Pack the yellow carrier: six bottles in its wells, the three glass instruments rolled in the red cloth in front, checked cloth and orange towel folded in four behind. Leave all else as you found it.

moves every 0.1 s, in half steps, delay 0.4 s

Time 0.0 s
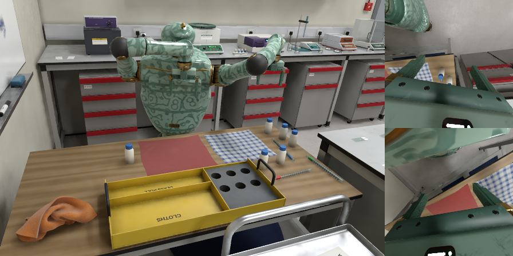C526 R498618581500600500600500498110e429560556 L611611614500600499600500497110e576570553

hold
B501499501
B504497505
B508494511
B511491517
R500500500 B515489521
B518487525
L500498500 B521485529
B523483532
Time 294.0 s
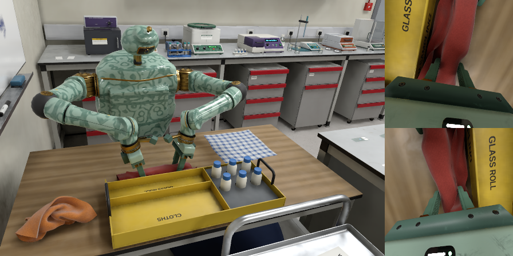C526 R463663471524597509537499407042e378596479 L492663483477597490463501593041e555598540

R499504502502500501497
L501506502502500501500
R501504502500500500494 L501506502502500501494
hold
R499504504501500502494 L500504500500498500494
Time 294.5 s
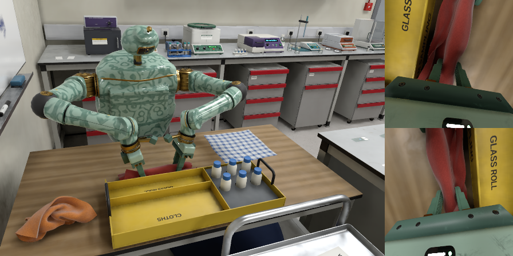C526 R462663471524597509537499407029e378597479 L492663483477597489463501593030e555598540

L500506500
R499506502 L500506500500498500494
R497506505502500499494
R497506505502500499494 L500504500
L502504499
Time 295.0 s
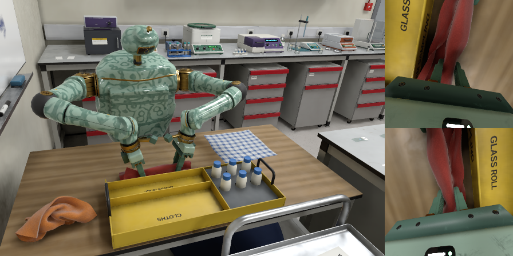C526 R462663471524597509537499407025e378596479 L492663483476597490463501593026e555598541

R498506507 L501504502
R498506507503498503494
R498506507
hold
R497506505501500502504 L502506499
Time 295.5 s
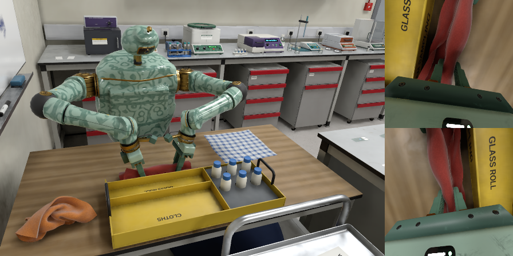C526 R462663471525596508536498407023e378596479 L492663483476596489463501593026e556598541

hold
hold
hold
hold
hold
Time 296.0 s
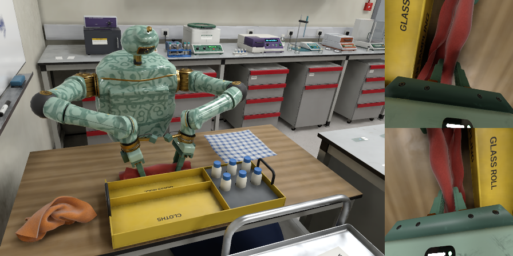C526 R462663472525597508537499407022e378596479 L492663484476596490464501593027e556598541

hold
hold
hold
hold
hold
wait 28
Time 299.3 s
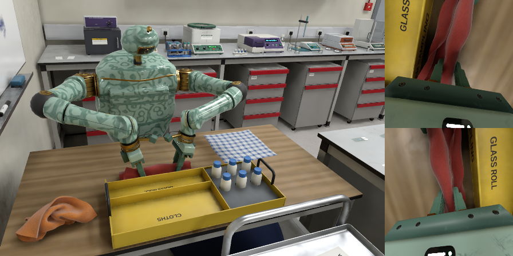C526 R462663472525597508537499407022e378596479 L492663484476596490464501593027e556599541

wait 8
R499506502 L502504499
R499496502 L502494499
R496484501 L499482498502500499500
R496468499 L499468496
R496458499500502500500 L499456496
R498454499500502500504 L499454496500500500494
R499456496500502500500 L498456494500502500500
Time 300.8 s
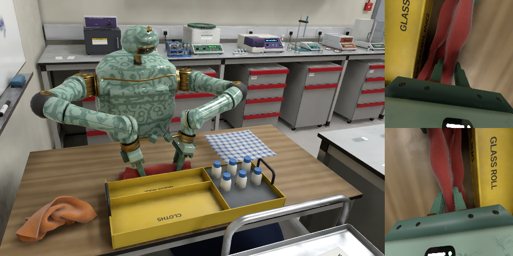C526 R462662472525597509537499407022e378596479 L492662484476596490464501593026e556598541

R500462485500502500504 L500462484500504500494
R500468477502504499500 L501468473500504500500
R503476470502506499500 L505478464500504500494
R504484466 L506486461
R506492461 L508492459
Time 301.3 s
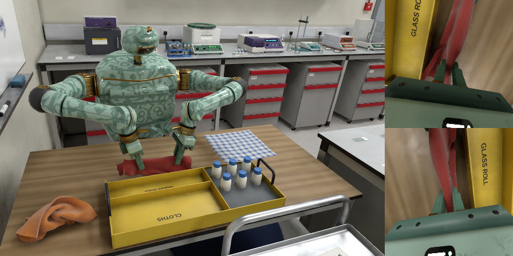C526 R462652471524597508535499407017e377591480 L492652482476597491465500594016e555593541

R510496458 L512496458498500499500
R512500458 L514500457
R512500460 L514500459
R512498460 L514500459
R510500460 L512502460
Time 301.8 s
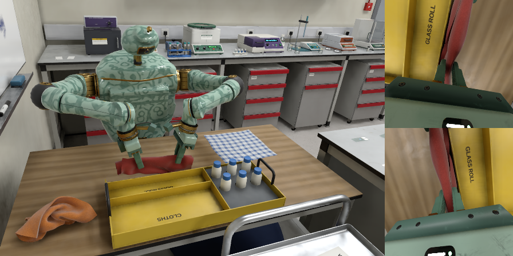C526 R463647462524597509533500405017e379588480 L493647473475597492468500595016e550591536

R509510463 L511512464
R506522469 L509522471
R504534482 L506532482
R502540493 L504538493
R499538498498502501500 L502538499
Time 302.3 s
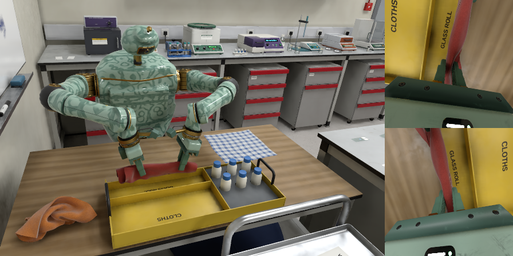C526 R466647451524597509533500405017e387590480 L496647462476597492469500595016e543591531

R500532500 L502530499
R498524501 L500524500500498500500
R498516501 L500518500
hold
L501508502
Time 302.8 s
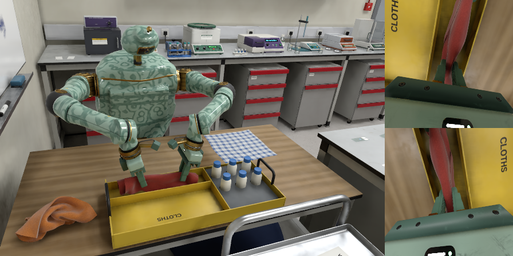C526 R467655447524597508532500405017e391595479 L497655457476597491469501595016e540596529

hold
R501502502
hold
R501502502 L500510500
R500506500 L500514500
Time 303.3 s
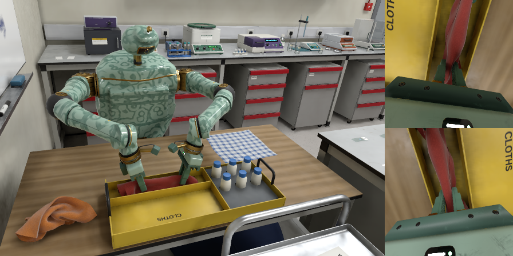C526 R467658447524597508532500405017e391597479 L497658457475596491468501595016e540598529

R500510500 L500516500
R500500500 L500500500
hold
hold
hold
hold
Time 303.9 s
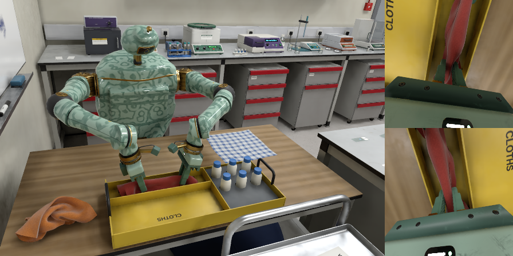C526 R467659447524597508532499405017e391597479 L497658457475596491468501595016e540598528

hold
hold
L500502500
hold
hold
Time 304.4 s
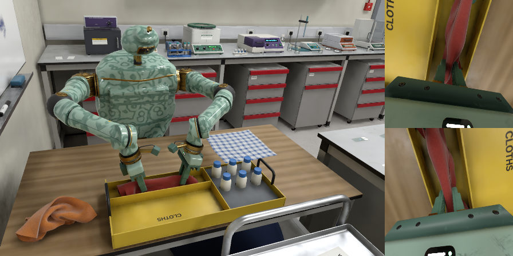C526 R467659447524597508532500405017e391597479 L497658457475597491468501595016e540598528

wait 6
L500500500
hold
L500500500
hold
R501500502500500500510 L500500500500500500510
R501500502500500500503 L501502502500500500504
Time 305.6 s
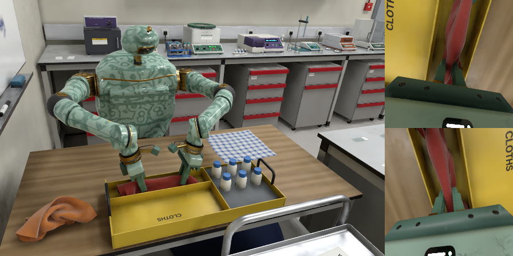C526 R467659447524597508532500405017e391597479 L497658457475596491468501595016e540598528

R499500502499500498496 L499502502
L499502504
R499498502500500500504 L497502505500500500507
R499498504
hold
